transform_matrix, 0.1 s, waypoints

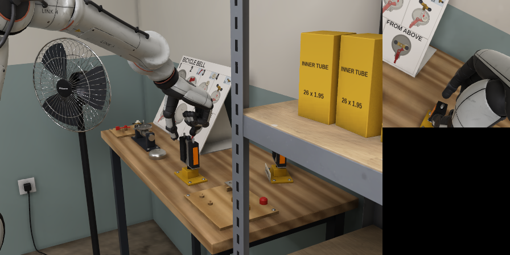R 734 121 132, 9 24 -97, 94 -35 0, 20, tips 21 37 177, 22 96 178, 8 62 105, -14 57 93, -31 56 84. Camera -137 -647 506, 73 62 -30, 64 -77 -4
matrix: 0.335 0.938 0.090 0.734 0.906 -0.347 0.244 0.121 0.260 0.000 -0.966 0.132; gripper: 0.020; thumb: 0.021 0.037 0.177; index: 0.022 0.096 0.178; middle: 0.008 0.062 0.105; ring: -0.014 0.057 0.093; little: -0.031 0.056 0.084

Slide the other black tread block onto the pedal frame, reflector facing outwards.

matrix: 0.338 0.937 0.086 0.734 0.905 -0.349 0.242 0.119 0.257 -0.004 -0.966 0.111; index: 0.021 0.096 0.178; middle: 0.009 0.062 0.106; little: -0.030 0.056 0.084
